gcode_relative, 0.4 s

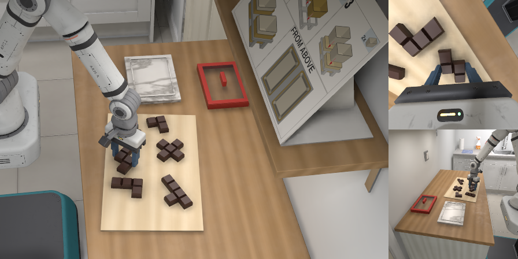R 419 -197 886, 0 0 -100, -76 65 0, 59. Base. Camera 294 -1388 2303, 18 66 -73, 98 -18 8

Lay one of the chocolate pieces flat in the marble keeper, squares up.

G91 G1 X9.8 Y29.6 Z43.5 A0.0 B0.0 C4.2 S52.5
